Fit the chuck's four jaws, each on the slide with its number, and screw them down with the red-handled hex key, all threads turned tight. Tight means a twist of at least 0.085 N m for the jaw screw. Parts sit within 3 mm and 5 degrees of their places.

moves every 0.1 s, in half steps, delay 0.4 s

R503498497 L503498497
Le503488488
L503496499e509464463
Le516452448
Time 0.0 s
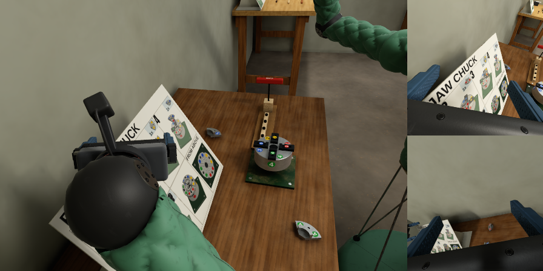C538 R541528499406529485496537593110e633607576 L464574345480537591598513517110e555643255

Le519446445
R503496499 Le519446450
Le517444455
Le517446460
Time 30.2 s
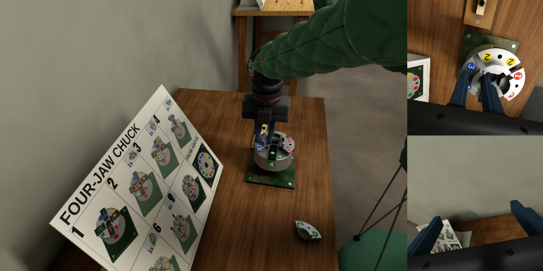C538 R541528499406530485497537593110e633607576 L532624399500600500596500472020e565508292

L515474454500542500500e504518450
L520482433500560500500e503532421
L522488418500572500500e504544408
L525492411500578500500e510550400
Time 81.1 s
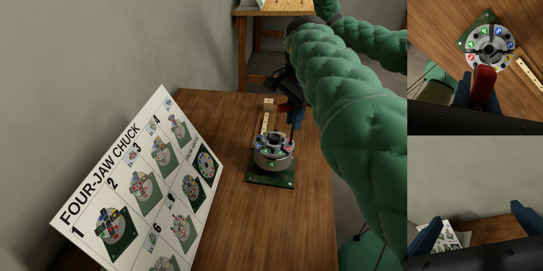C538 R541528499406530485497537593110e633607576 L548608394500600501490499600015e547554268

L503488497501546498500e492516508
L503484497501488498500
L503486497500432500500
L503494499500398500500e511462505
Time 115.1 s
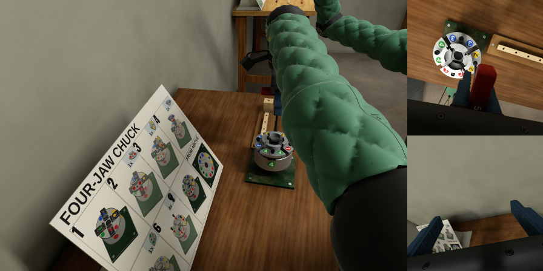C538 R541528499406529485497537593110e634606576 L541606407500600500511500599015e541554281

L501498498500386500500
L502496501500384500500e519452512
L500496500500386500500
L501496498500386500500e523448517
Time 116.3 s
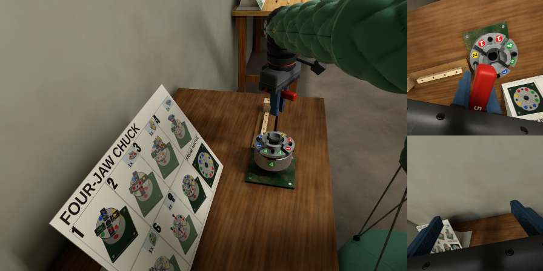C538 R541528499406530485497537593110e634606576 L541607407500600500449500414015e559518287

L503498497502378501500
L502496496500384500500e548440555
L502498496500418500500
L501496498499466502500
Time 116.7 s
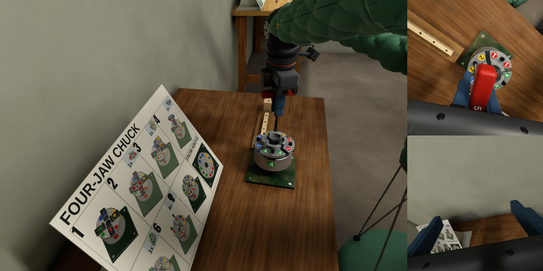C538 R541528499406530485497537593110e634606576 L541607407500600500536500407015e570503294

L502498496500492500500
hold
L503496499502498501500
L503496499502468501500
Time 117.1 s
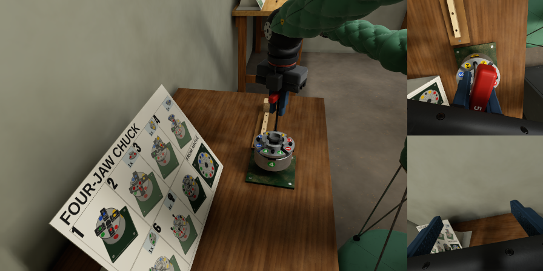C538 R541528499406529485497537593110e634606576 L541607407500600500581500441015e578494300

L505496498500432500500e528470542
L503498497500442500500
L503500499500476500500
hold
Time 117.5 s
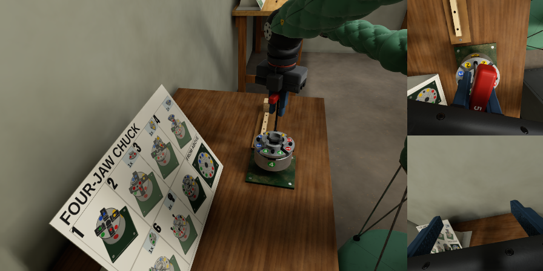C538 R541528499406530485497537593110e634606576 L541607407500600500587501450015e579492301

L499504497
L501504498
L503504499
hold
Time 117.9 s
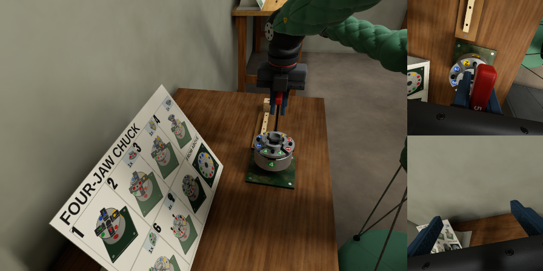C538 R541528499406530485497537593110e634606576 L541607407500600500597500474015e583488305

hold
hold
L503498499502548501500e466530483
L503498499502598501500
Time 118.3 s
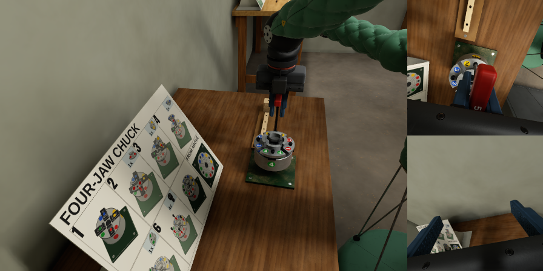C538 R541528499406529485496537593110e634606576 L541608407500600500597500474015e583489306

L501498498502620501500e424576448
L499498497501622498500e426578453
L501498498500620500500
L502498501502624501500e436578466
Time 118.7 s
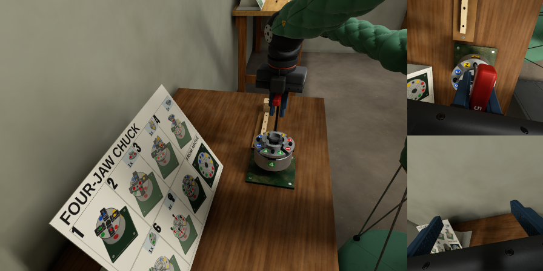C538 R541528499406529485496537593110e634606576 L541608407499600500588501453015e581490304

L502498501502622501500
L503498499502622501500e445576476
L503498499502620501500
L504498500500622500500e454572485
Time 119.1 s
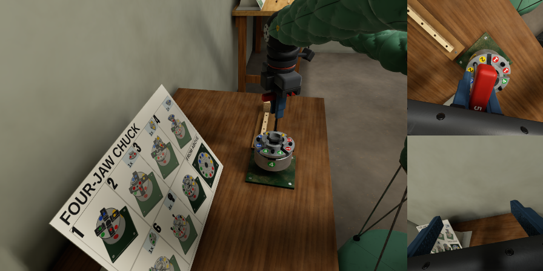C538 R541528499406530485496537593110e634606576 L541608407500600500508500400015e565508291

L504498500500620500500e458568491
L504498500500620500500e460568492
L503498497501620498500e462566492
L503500497501616498500
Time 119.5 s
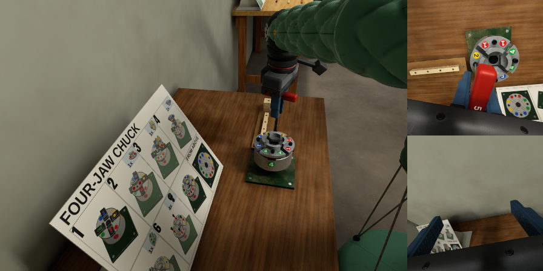C538 R541528499406530485497537593110e634606577 L541608407500600501427500432015e556523285

L505500498500616500500e466562498
L505500498500616500500
L503498497500614500500e473556502
L504498495501612498500e478552501
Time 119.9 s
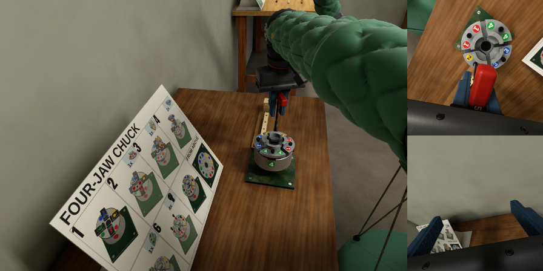C538 R541528499406529485497537593110e634606576 L541608407501600501401500512015e549535282

L504498495500614500500
L504500495500614500500e476554505
L502500496500614500500e480548507
L502500496500616500500
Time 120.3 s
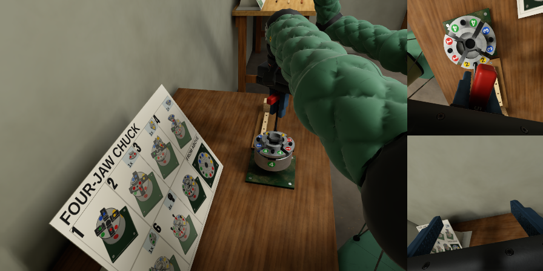C538 R541528499406530485497537593110e634606577 L541608407501600500435500576015e545544281

L502500496500614500500e482550507
L502498496500614500500
L502494496500588500500e487534510
L503486497500538500500
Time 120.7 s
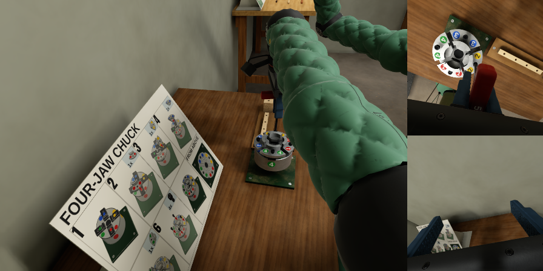C538 R541528499406529485497537593110e634606577 L541608407500600500525500597015e541556281

L503482497500480500500
L503488499500428500500e506472507
L503496499500396500500e510462507
L503498499500386500500
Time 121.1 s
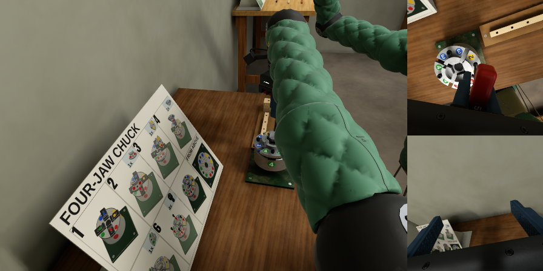C538 R541528499406530485497537593110e634606577 L541608407500600500575500566015e539562281

L503498499500384500500e512462503
L502496501500384500500
L503496499500386500500e514456508
L503498499500382500500
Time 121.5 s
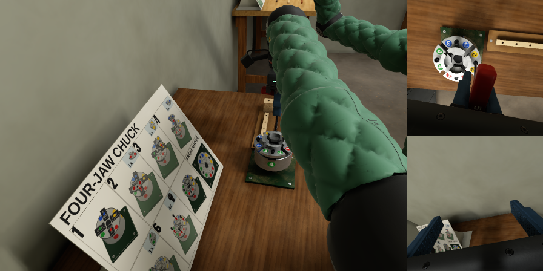C538 R541528499406529485497537593110e634606577 L541607407500600500519500598015e541554281

L501496498500384500500e517456507
L500498500500386500500e519452512
L500496500500386500500
L501496498500384500500e520454513
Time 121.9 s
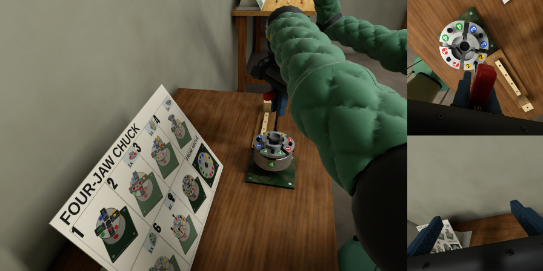C538 R541528499406529485497537593110e634606577 L541607407500600500438500578015e545544281

L501496498500386500500e522452514
L501496498500382500500e525446517
L501498498500382500500
L501498498502378501500e529444523
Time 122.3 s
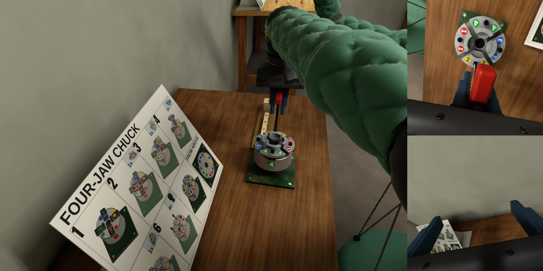C538 R541528499406530485497537593110e634606577 L541607407500600500400500505015e550533283

L502498496502378501500e535440526
L502496496500380500500e537440531
L502498496500378500500e539440536
L502496496500378500500e542438540
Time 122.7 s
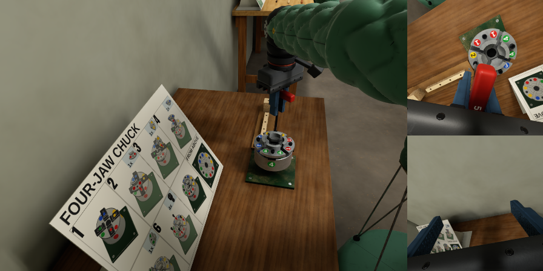C538 R541528499406530485497537593110e634606577 L541607407500600501433500426015e557520286

L502496496500378500500e544438545
L502496496500376500500e548436551
L503498497500382500500e550438556
L503496497500420500500
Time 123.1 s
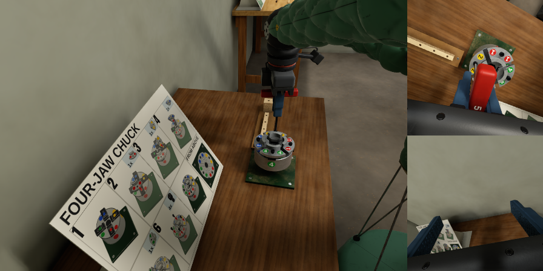C538 R541528499406530485497537593110e634606577 L541607407500600500515500401015e567506291

L502496496500466500500
hold
L502498496502500501500
hold
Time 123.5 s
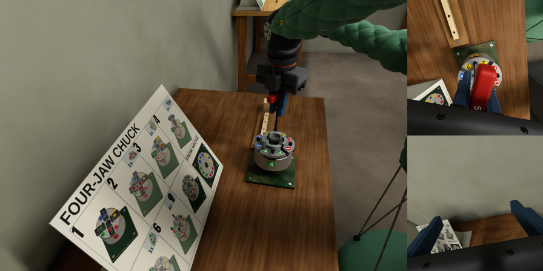C538 R541528499406529485497537593110e634606576 L541607407500600500581500441015e578493301

hold
L503496499
hold
L501498498500484500500
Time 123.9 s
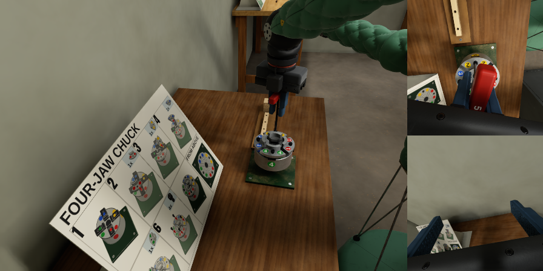C538 R541528499406530485497537593110e634606576 L541607407500600501583501444015e579493300

L503498499500448500500e519476541
L503498499500432500500
L504498500500456500500e506490527
L503500497e481514503
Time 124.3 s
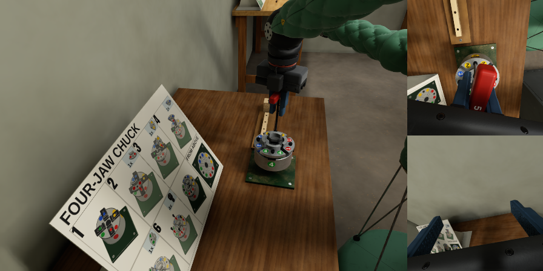C538 R541528499406530485497537593110e634606577 L541607407500600501585501447015e579492301

L500504496e470524494
L500504496e471524496
L501504498e479516504
L503502499e487510510
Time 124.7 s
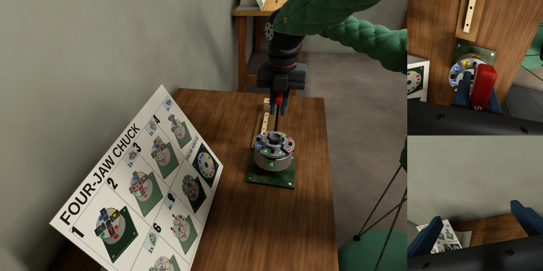C538 R542528499406529485497537593110e634606577 L541607407500600500597500477015e584488306

Le490506513
hold
hold
hold
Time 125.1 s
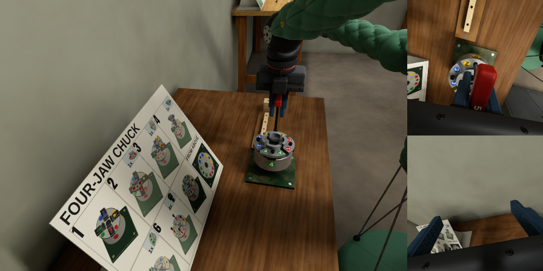C538 R541528499406530485497537593110e634606576 L541609407500600501597500477015e580491303

L501498498500550500500
L501498498500600500500e437564460
L501498498502620501500
L501498498503624499500e431578457
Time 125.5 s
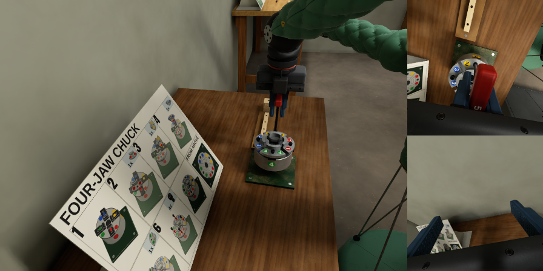C538 R541528499406530485497537593110e634606576 L541609407500600500597500477015e580491303

L502498501502622501500
L502498501500620500500e439576474
L502498501500622500500e444576478
L504498502501624498500e448576480
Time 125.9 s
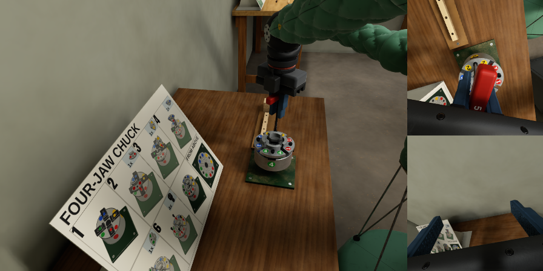C538 R541528499406530485497537593110e634606576 L541609407500600500550500414015e569504293

L504498500503624499500
L504500500503624499500e454574487
L504500500500618500500
L504498500500616500500e462564497
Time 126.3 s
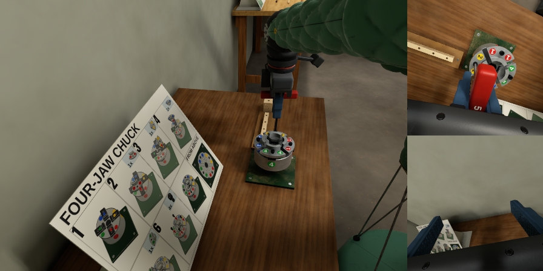C538 R541528499406529485496537593110e634606577 L541608407500600500476500403015e561515288

L505498498501616498500e465564496
L503498497501618498500
L505500498500616500500e470560500
L505500498500616500500
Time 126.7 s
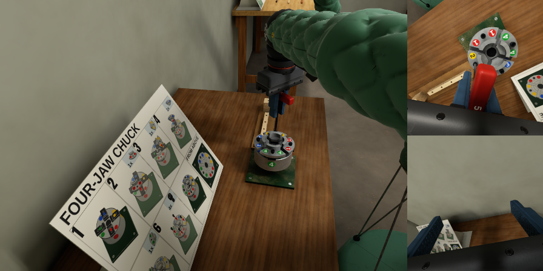C538 R541528499406529485496537593110e634606577 L541609408500600500406500467015e551531283

L503498497500616500500e475554502
L503498497501614498500
L504498495501614498500e477554503
L504500495500614500500e481546505
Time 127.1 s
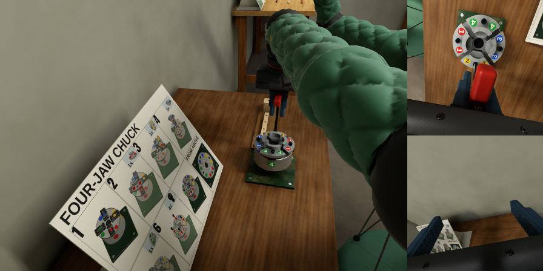C538 R541528499406530485497537593110e634606577 L541609408500600500414500551015e545543282

L502500496500614500500
L502500496500614500500e481550509
L502500496501614498500
L502498496500616500500e484544506
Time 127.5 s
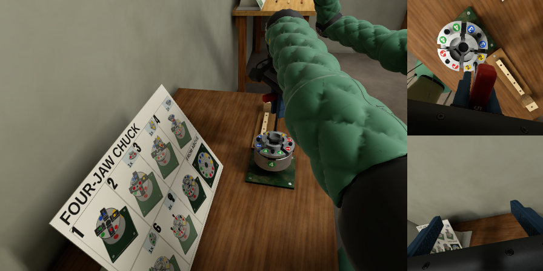C538 R541528499406530485497537593110e634606577 L541609407500600500471500596015e542551281

L502496496500598500500
L503488497500542500500
L503482499500486500500
L503484499500432500500e507470505
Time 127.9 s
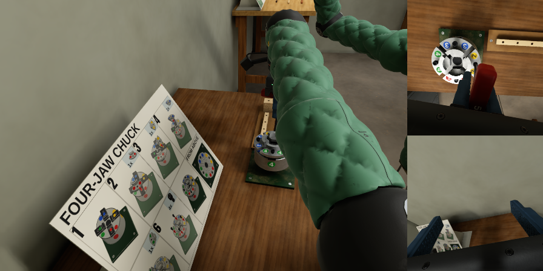C538 R541528499406530485497537593110e634606577 L541609407500600500562500578015e539562281

L503494499500398500500e510462502
L503498499500386500500
L503498499500384500500e510464507
L503498499500384500500
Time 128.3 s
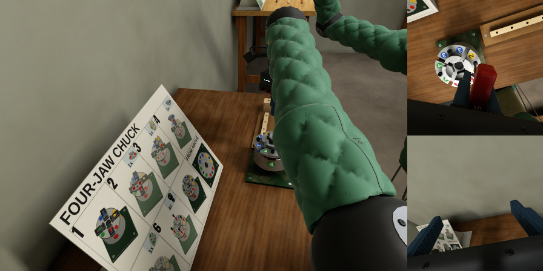C538 R541528499406529485496537593110e634606577 L541607407500600500560500580015e539561281

L503496499500386500500e514458508
L503496499500384500500
L502496501500386500500e515456511
L500498500500386500500
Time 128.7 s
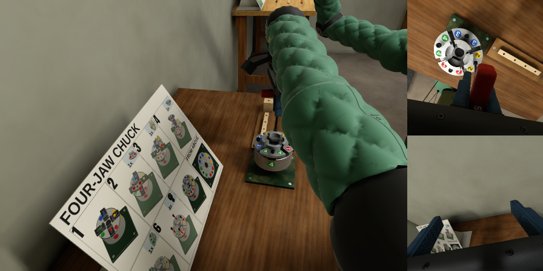C538 R541528499406530485497537593110e634606577 L541607407501600500480500598015e542552281

L501496498500384500500e519454512
L501498498500386500500
L501496498500382500500e522448516
L501498498500386500500
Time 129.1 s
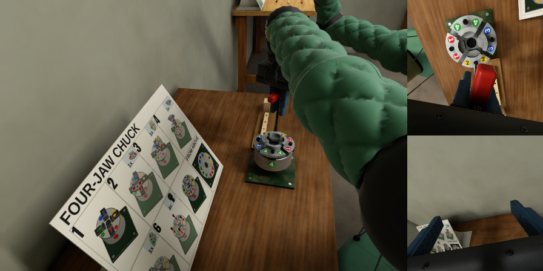C538 R541528499406529485497537593110e634606577 L541607408501600500413500549015e546542282

L501496498500386500500e524448519
L501498498500382500500
L501496498500380500500e528444525
Re489508495 L502498496500380500500
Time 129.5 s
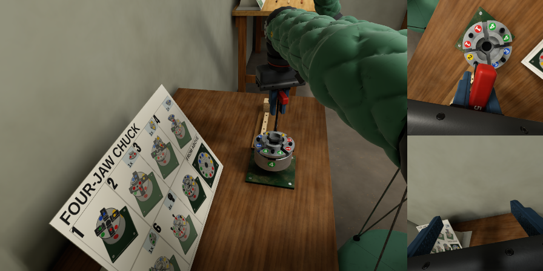C538 R541528499406529485496537593110e634606577 L541607408500600500406501467015e552530283

L502496496500378500500e537438531
L502498496500378500500
L502496496500380500500e542438540
L502496496500380500500
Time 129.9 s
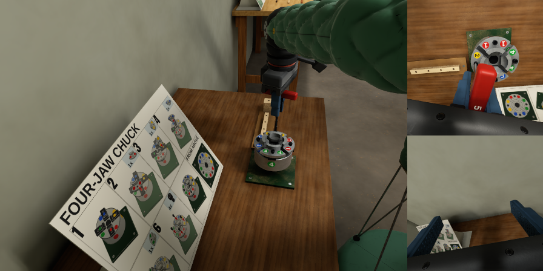C538 R541528499406530485497537593110e634606577 L541607408500600500455501411015e557521286

L503496497499380502500e550436552
L502498496499412502500
L502496496500460500500
L502498496500490500500
